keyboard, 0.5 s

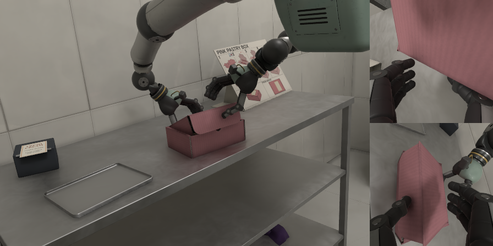R 80 272 1084, -76 63 13, -41 -63 66, 66, tips 0 -46 145, 23 38 147, 0 37 147, -23 37 147. L -9 356 1186, 63 75 17, -52 58 -63, 59, tips 0 39 145, 23 -38 146, 0 -38 147, -23 -37 146. Base. Camera 1214, -3 29 96, 99 10 0

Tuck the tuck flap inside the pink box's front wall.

R> d8 f19 s7 i10 e1 j6 x19 thumb 0 8 -2 index 0 -7 -1 middle 0 -7 -1 ring 0 -7 -1 L> z2 thumb 0 1 0
